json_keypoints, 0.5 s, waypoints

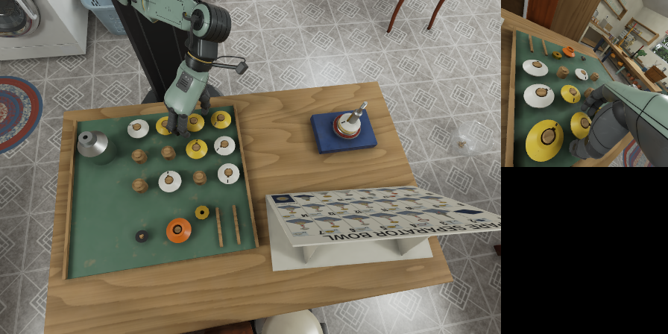R 422 113 34, 0 0 -100, 69 -72 0, 67, tips 20 13 149, 30 99 150, 8 100 150, -13 49 79. Base. Camera 821 173 707, -34 11 -94, 15 99 6
{"arm": {"points": [421.2, 113.1, 154.2, 391.5, 144.2, 34.1, 451.8, 81.5, 34.4], "thumb": [19.8, 13.3, 148.9], "index": [30.2, 99.2, 149.8], "middle": [7.8, 99.5, 149.9], "ring": [-13.3, 48.7, 79.3]}, "base": [0.0, 0.0, 0.000]}

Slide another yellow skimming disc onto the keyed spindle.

{"arm": {"points": [420.9, 113.0, 154.2, 395.7, 139.6, 34.1, 447.0, 86.1, 34.3], "thumb": [19.8, 16.8, 148.9], "index": [31.0, 95.3, 149.9], "middle": [7.8, 95.7, 149.9], "ring": [-13.3, 48.7, 78.7]}}
